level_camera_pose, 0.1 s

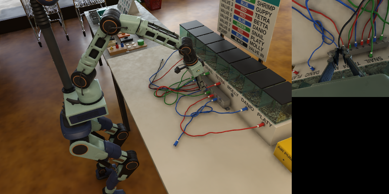R 217 802 1034, 32 94 11, -32 0 95, 13. Base. Camera 929, -7 63 77, 99 10 0
R554700509532594511468500595013 B500500500

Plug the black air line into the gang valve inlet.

R561712500532594511467501594000
